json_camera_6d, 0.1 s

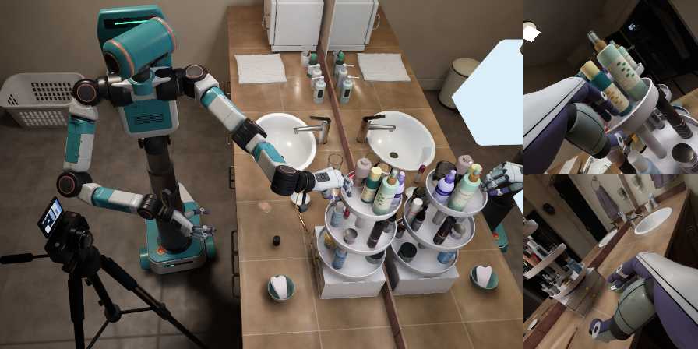R -193 172 1605, 87 -7 49, 38 74 -55, 63, tips 15 8 122, 21 87 123, 4 87 123, -12 87 119, -27 88 105. L 253 64 1374, 50 45 74, -83 49 26, 25, tips 15 -28 122, 24 -67 123, 6 -67 123, -8 -31 78, -18 -32 70. Camera 1602, 4 -65 -76
{"right": {"position": [-0.193, 0.172, 1.605], "rotation": [0.328, -0.666, -0.670, 0.376, 0.743, -0.554], "gripper": 0.063, "thumb": [0.015, 0.008, 0.122], "index": [0.021, 0.087, 0.123], "middle": [0.004, 0.087, 0.123], "ring": [-0.012, 0.087, 0.119], "little": [-0.027, 0.088, 0.105]}, "left": {"position": [0.253, 0.064, 1.374], "rotation": [0.244, 0.744, -0.622, -0.832, 0.490, 0.260], "gripper": 0.025, "thumb": [0.015, -0.028, 0.122], "index": [0.024, -0.067, 0.123], "middle": [0.006, -0.067, 0.123], "ring": [-0.008, -0.031, 0.078], "little": [-0.018, -0.032, 0.070]}}

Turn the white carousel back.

{"right": {"position": [-0.193, 0.171, 1.605], "rotation": [0.328, -0.666, -0.670, 0.376, 0.743, -0.554], "gripper": 0.064, "thumb": [0.015, 0.007, 0.122], "index": [0.021, 0.087, 0.123], "middle": [0.004, 0.087, 0.123], "ring": [-0.012, 0.088, 0.119], "little": [-0.027, 0.088, 0.105]}, "left": {"position": [0.254, 0.073, 1.384], "rotation": [0.245, 0.744, -0.622, -0.832, 0.491, 0.259], "gripper": 0.024, "thumb": [0.015, -0.028, 0.122], "index": [0.024, -0.067, 0.123], "middle": [0.006, -0.067, 0.123], "ring": [-0.009, -0.031, 0.077], "little": [-0.018, -0.032, 0.070]}}
